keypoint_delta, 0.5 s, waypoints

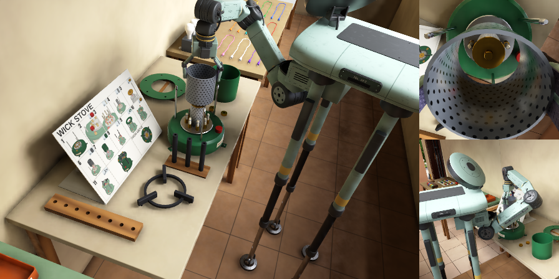R 37 659 1063, 0 100 0, 100 0 8, 109. Base. Camera 959, 7 67 74, 99 -10 0

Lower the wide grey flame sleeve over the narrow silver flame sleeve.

R499587499509500500490500498 B500500500
